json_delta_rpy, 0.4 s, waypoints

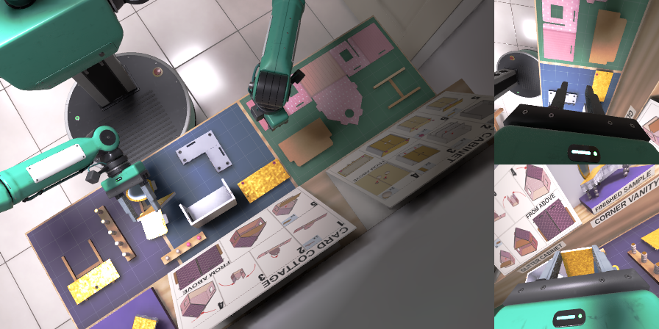R 595 -38 197, 95 -2 -32, -14 -92 -36, 60. L 551 366 199, 0 0 -100, 100 -3 0, 36. Base. Camera 821 137 1288, -17 10 -98, 53 85 0

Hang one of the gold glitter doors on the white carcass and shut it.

{"right": {"position": {"x": -10.5, "y": 102.8, "z": -11.6}, "rotation": {"roll": -20.4, "pitch": -18.7, "yaw": 6.3}, "grip": 0.46}, "left": {"position": {"x": 0.0, "y": 0.3, "z": -0.2}}, "base": {"forward": -0.1, "left": -0.2, "turn_left": 0.0}}
